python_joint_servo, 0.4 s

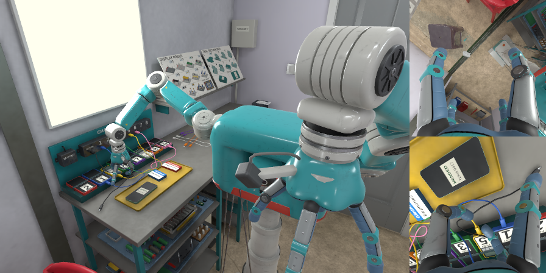R joints 59 124 -99 109 -72 52 -124, 208 -635 92, 0 0 -100, 39 -92 0, 24, tips 0 -19 111, 93 0 111, 0 19 111, -96 0 109. L joints 127 36 -105 31 -51 113 -69, 538 219 488, 0 -1 -100, 0 -100 1, 126, tips 0 73 123, 73 0 123, 0 -73 123, -73 0 123. Torso joints 513. Base. Camera 803 245 741, -75 -51 -42, -56 83 -2
right.servo_j([1.037, 2.158, -1.729, 1.895, -1.257, 0.901, -2.167])
right.gripper.move(0.024)
right.move_thumb(0.000, -0.019, 0.111)
right.move_index(0.093, 0.000, 0.111)
right.move_middle(0.000, 0.019, 0.111)
right.move_ring(-0.096, 0.000, 0.109)
left.servo_j([2.218, 0.625, -1.828, 0.534, -0.893, 1.973, -1.205])
left.gripper.move(0.126)
left.move_thumb(0.000, 0.073, 0.123)
left.move_index(0.073, 0.000, 0.123)
left.move_middle(0.000, -0.073, 0.123)
left.move_ring(-0.073, 0.000, 0.123)
torso.move(0.513)
base.move(0.000, 0.000, 0.000)

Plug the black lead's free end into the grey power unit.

right.servo_j([1.055, 1.856, -1.628, 1.655, -1.268, 0.991, -2.220])
right.gripper.move(0.017)
right.move_thumb(0.000, -0.016, 0.110)
right.move_index(0.096, 0.000, 0.109)
right.move_middle(0.000, 0.014, 0.109)
right.move_ring(-0.095, 0.000, 0.110)
left.servo_j([2.218, 0.626, -1.828, 0.536, -0.893, 1.973, -1.204])
